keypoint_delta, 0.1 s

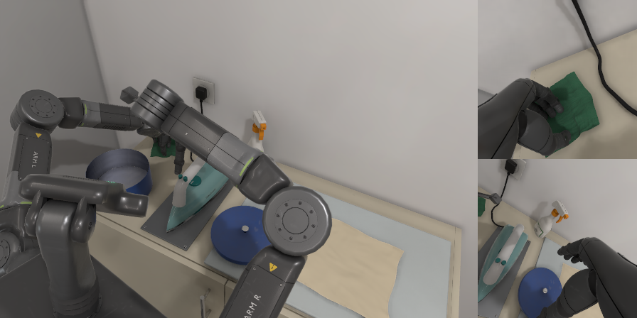R -77 539 596, 0 100 0, 58 0 81, 96, tips 15 -12 123, 21 106 124, 4 106 125, -13 107 122, -28 104 102. L -231 834 954, 0 100 -1, -4 -1 -100, 29, tips 15 -24 125, 21 -68 125, 4 -69 125, -12 -70 122, -27 -72 110. Camera 836, 3 68 74, 100 -4 0

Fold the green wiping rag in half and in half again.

R500500500 L500506500498499493498500502t501499500i500495502m499499501r500500500l500500500
